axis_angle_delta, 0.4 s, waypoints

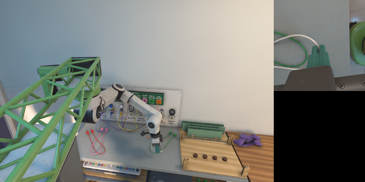R 493 -391 74, -8 -17 -98, -98 17 5, 3. Base. Camera -387 -212 930, 91 -4 -42, -4 -100 0

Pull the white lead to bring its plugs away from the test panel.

position: 8.8 -2.6 12.8; rotation: 0.56 0.64 0.53 11.5; gripper: 0.0
base: 0.0 0.0 0.0
